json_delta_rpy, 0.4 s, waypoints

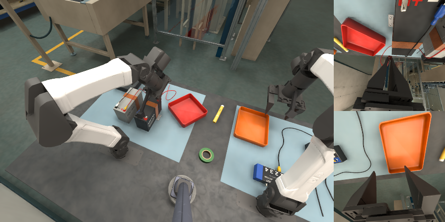R 399 -293 116, 1 -2 -100, 4 100 -2, 75. L 298 208 134, 54 -10 -84, 24 97 4, 9. Camera -92 25 634, 55 20 -81, 34 -94 0

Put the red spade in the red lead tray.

{"left": {"position": {"x": 20.0, "y": -16.0, "z": 144.7}, "rotation": {"roll": -5.6, "pitch": -11.1, "yaw": -4.4}, "grip": 0.00}}
